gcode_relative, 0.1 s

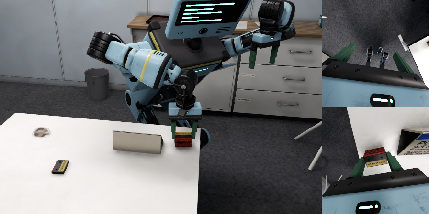R 530 -290 51, 0 1 -100, -51 -86 -1, 61. L 503 110 243, 0 0 -100, 0 -100 0, 110. Camera 1266 -873 652, -74 49 -46, 54 84 2

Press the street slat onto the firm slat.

T1 G91 G1 X0.1 Y0.0 Z0.0 A0.0 B0.0 C0.0 S46.1
